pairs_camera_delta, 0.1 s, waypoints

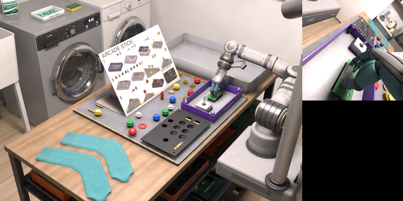R 313 -38 1815, 1 82 57, -66 43 -61, 31, tips 13 17 104, 18 64 105, 4 58 105. Base. Camera 1023, 1 -83 -55

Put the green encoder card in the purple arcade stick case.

position x=+0 y=+1 z=+2 rotation rx=-2.0 ry=+1.4 rz=-1.7 grip=-15 thumb thumb_x=+3 thumb_y=+20 thumb_z=-5 index index_x=-2 index_y=-19 index_z=-4 middle middle_x=+0 middle_y=+0 middle_z=+0 | base forward=+0 left=+0 turn_left=+0.0
